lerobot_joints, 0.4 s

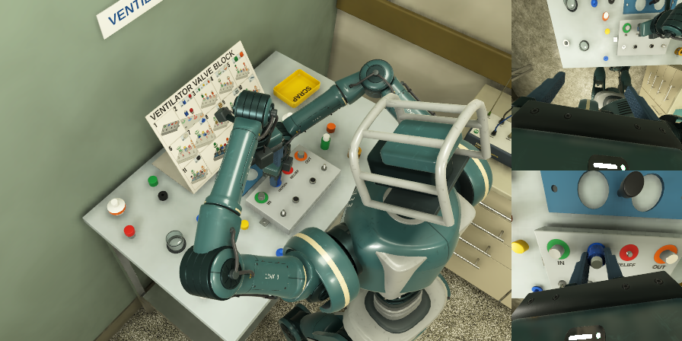R joints 104 4 -119 88 -74 63 45, 437 23 58, 0 0 -100, 52 -86 0, 27. L joints -7 135 52 110 -32 102 -128, 278 216 432, 0 0 -100, 0 -100 0, 110. Torso joints 406. Base. Camera -213 564 1299, 47 -33 -82, -59 -81 -1
{"right_j1.pos": 103.8, "right_j2.pos": 4.4, "right_j3.pos": -119.2, "right_j4.pos": 88.4, "right_j5.pos": -74.0, "right_j6.pos": 63.1, "right_j7.pos": 45.4, "right_grip.pos": 25, "left_j1.pos": -7.1, "left_j2.pos": 135.0, "left_j3.pos": 52.5, "left_j4.pos": 109.7, "left_j5.pos": -32.5, "left_j6.pos": 102.5, "left_j7.pos": -128.3, "left_grip.pos": 100, "t1.pos": 406.2, "forward.pos": 0.0, "left.pos": 0.0, "turn_left.pos": 0.0}

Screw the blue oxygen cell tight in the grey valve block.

{"right_j1.pos": 107.6, "right_j2.pos": 2.3, "right_j3.pos": -123.9, "right_j4.pos": 88.4, "right_j5.pos": -68.8, "right_j6.pos": 58.7, "right_j7.pos": 96.9, "right_grip.pos": 20, "left_j1.pos": -7.0, "left_j2.pos": 135.0, "left_j3.pos": 52.5, "left_j4.pos": 109.7, "left_j5.pos": -32.5, "left_j6.pos": 102.5, "left_j7.pos": -128.3, "left_grip.pos": 100, "t1.pos": 405.9, "forward.pos": -0.1, "left.pos": 0.0, "turn_left.pos": 0.0}
